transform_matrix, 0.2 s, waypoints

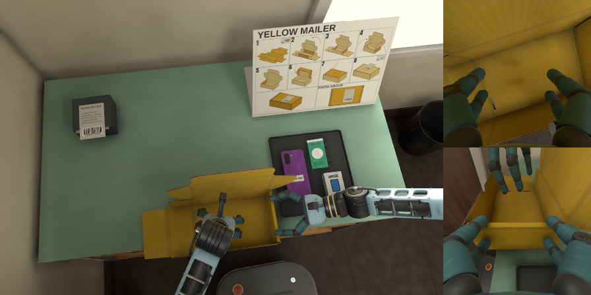R 351 2 67, 4 92 -38, 100 -4 1, 80, tips 20 -48 131, 19 48 131, -19 48 131, -19 -49 130. L 362 167 80, 28 -12 -95, -35 -94 2, 85, tips 18 49 131, 19 -52 131, -19 -53 132, -19 52 131. Base. Camera 237 200 1104, 31 -7 -95, -17 -99 1
right matrix: 0.008 0.999 0.043 0.351 0.385 -0.043 0.922 0.002 0.923 0.010 -0.385 0.067; gripper: 0.080; thumb: 0.020 -0.048 0.131; index: 0.019 0.048 0.131; middle: -0.019 0.048 0.131; ring: -0.019 -0.049 0.130
left matrix: 0.895 -0.349 0.277 0.362 -0.328 -0.937 -0.121 0.167 0.301 0.017 -0.953 0.080; gripper: 0.085; thumb: 0.018 0.049 0.131; index: 0.019 -0.052 0.131; middle: -0.019 -0.053 0.132; ring: -0.019 0.052 0.131
base: 0.000 0.000 0.000

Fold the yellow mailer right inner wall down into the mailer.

right matrix: 0.019 0.999 0.041 0.351 0.392 -0.045 0.919 0.003 0.920 -0.001 -0.392 0.061; gripper: 0.079; thumb: 0.018 -0.047 0.131; index: 0.019 0.047 0.131; middle: -0.019 0.047 0.131; ring: -0.019 -0.048 0.131
left matrix: 0.789 -0.530 0.310 0.356 -0.502 -0.848 -0.172 0.200 0.354 -0.020 -0.935 0.089; gripper: 0.077; thumb: 0.018 0.044 0.131; index: 0.019 -0.048 0.131; middle: -0.019 -0.050 0.132; ring: -0.019 0.047 0.131
